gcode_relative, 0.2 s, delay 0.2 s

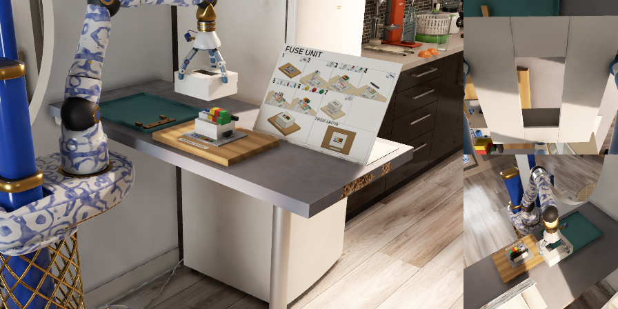R 511 -67 157, 1 0 -100, 87 -50 1, 142, tips 0 -88 142, 76 44 142, -69 41 146. Base. Camera -803 -1394 614, 68 63 -37, 68 -73 1

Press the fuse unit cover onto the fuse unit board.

G91 G1 X-36.8 Y-41.1 Z12.7 A0.1 B0.0 C0.0 S139.9
M100 (index) 1.1 -1.4 0.0
